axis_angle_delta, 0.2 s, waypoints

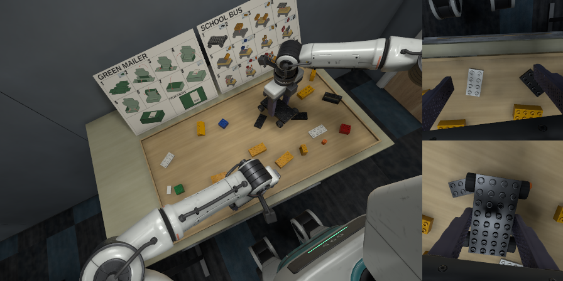R 553 -207 92, 0 0 -100, 14 -99 0, 63. L 330 61 93, 0 0 -100, 0 100 0, 128. Base. Camera 239 128 811, 43 -6 -90, -49 -85 -17

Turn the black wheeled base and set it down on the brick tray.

right position: -0.3 3.5 0.0; rotation: 0.05 -0.01 -1.00 9.0; gripper: 5.3
left position: 0.0 0.0 0.0; rotation: 0.15 0.89 -0.43 0.2
base: 0.0 0.0 0.0
